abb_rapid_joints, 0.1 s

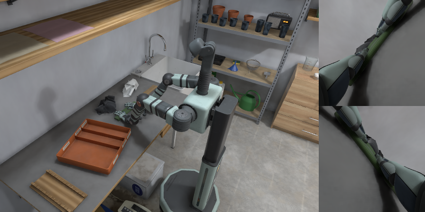R joints 91 -12 3 71 2 44 -1, 643 -70 817, 44 10 -89, 88 17 45, 24, tips 47 88 62, 23 120 82, 4 128 86, -15 121 81. L joints 92 -10 6 71 1 42 -5, 643 64 819, 42 -9 -90, -88 20 -43, 24, tips 47 -88 61, 23 -120 82, 3 -128 86, -15 -121 82. Torso joints 789. Base. Camera -281 1060 2039, 40 -67 -62, -85 -53 3
T_ROB_R: MoveAbsJ [91.3,-11.6,3.1,71.5,1.7,44.0,-0.6], vmax, fine, tool0;
T_ROB_R: g_MoveTo 23.8;
T_ROB_R: Set_thumb [46.8,87.7,61.8];
T_ROB_R: Set_index [22.7,119.9,81.7];
T_ROB_R: Set_middle [3.9,128.2,86.1];
T_ROB_R: Set_ring [-14.5,121.5,81.4];
T_ROB_L: MoveAbsJ [91.8,-10.2,5.9,71.3,1.1,42.0,-5.3], vmax, fine, tool0;
T_ROB_L: g_MoveTo 23.6;
T_ROB_L: Set_thumb [46.5,-87.9,61.5];
T_ROB_L: Set_index [22.7,-119.9,82.0];
T_ROB_L: Set_middle [3.3,-128.4,86.0];
T_ROB_L: Set_ring [-14.9,-121.4,82.0];
Set_torso [788.8];
Set_base [0.0,0.0,0.0];

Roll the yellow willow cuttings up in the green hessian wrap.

T_ROB_R: MoveAbsJ [90.7,-11.5,2.9,69.7,1.7,42.5,-0.8], vmax, fine, tool0;
T_ROB_R: g_MoveTo 24.8;
T_ROB_R: Set_thumb [46.5,86.9,63.6];
T_ROB_R: Set_index [22.6,120.3,81.0];
T_ROB_R: Set_middle [4.0,128.4,85.9];
T_ROB_R: Set_ring [-14.4,121.4,81.5];
T_ROB_L: MoveAbsJ [91.1,-10.1,5.7,69.5,1.2,40.7,-5.5], vmax, fine, tool0;
T_ROB_L: g_MoveTo 24.3;
T_ROB_L: Set_thumb [46.8,-86.9,63.5];
T_ROB_L: Set_index [22.6,-120.1,81.8];
T_ROB_L: Set_middle [3.3,-127.7,85.7];
T_ROB_L: Set_ring [-14.9,-122.4,82.0];
Set_base [0.1,-0.1,0.0];
